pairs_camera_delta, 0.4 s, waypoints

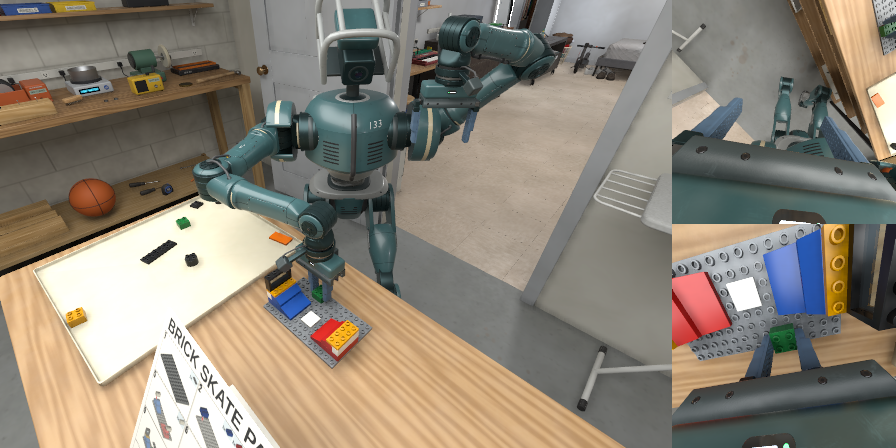R -36 158 786, 0 80 60, -73 -41 55, 31. L 242 -203 776, 0 80 60, -100 1 0, 110. Base. Camera 626, 0 -80 -60

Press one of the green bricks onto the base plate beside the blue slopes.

R: position x=+0 y=+13 z=+10 rotation rx=+0.1 ry=-0.1 rz=+0.0 grip=-30 | L: position x=+0 y=+1 z=+0 rotation rx=+0.1 ry=+0.0 rz=+0.0 | base forward=+0 left=+0 turn_left=+0.0
